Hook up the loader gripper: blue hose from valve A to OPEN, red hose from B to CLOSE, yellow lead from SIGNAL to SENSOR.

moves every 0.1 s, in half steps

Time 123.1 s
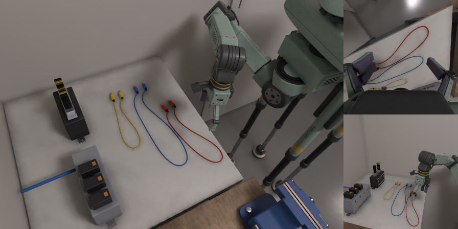C555 R543686384492599491505492400120e556653475

hold
B505503500
B516509500
B530516500
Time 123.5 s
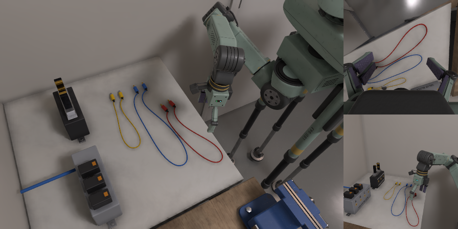C555 R541686381492599491505491401120e554653473

B540522500
B543524500
B536520499
B524513499
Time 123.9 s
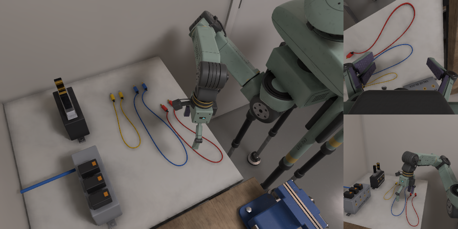C555 R528686366492599491505492400120e542653458

hold
hold
hold
hold
